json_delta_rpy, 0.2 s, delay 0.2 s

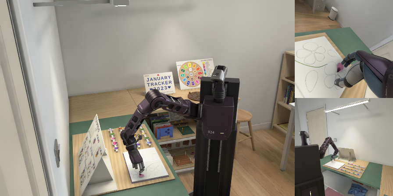R 365 -414 860, -11 -3 -99, 71 70 -10, 43, tips 12 11 105, 20 67 105, 5 67 106, -8 34 55, -18 33 50. Base. Camera 1569 -23 1819, -89 -24 -39, -25 97 -3

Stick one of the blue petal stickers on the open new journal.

{"arm": {"position": {"x": -11.6, "y": -6.1, "z": 4.2}, "rotation": {"roll": 0.0, "pitch": 0.1, "yaw": 8.8}}}
